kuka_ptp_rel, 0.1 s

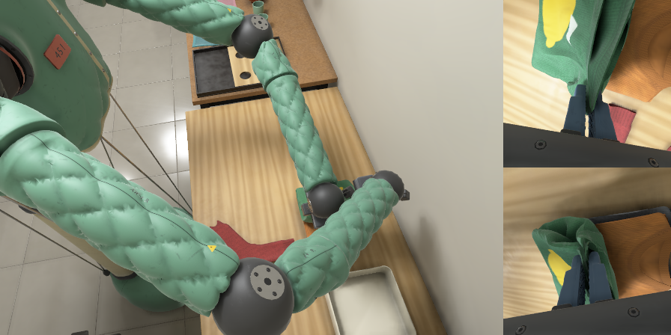R joints 72 38 -105 78 100 -54 -152, 836 -201 133, -7 32 -95, 10 -94 -32, 7. L joints 65 -3 -100 70 64 -93 84, 701 -215 134, 0 33 -95, 10 -94 -32, 6. Torso joints 929. Base. Camera 533 -663 1073, -1 56 -83, 99 -9 -6

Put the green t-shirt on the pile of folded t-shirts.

R: PTP_REL {A1 -0.46, A2 -0.02, A3 0.26, A4 -0.57, A5 0.22, A6 0.09, A7 -0.69}
R: GRIP(4.2)
L: PTP_REL {A1 -0.30, A2 -0.43, A3 -0.06, A4 -0.86, A5 -0.20, A6 0.28, A7 -0.29}
L: GRIP(5.1)
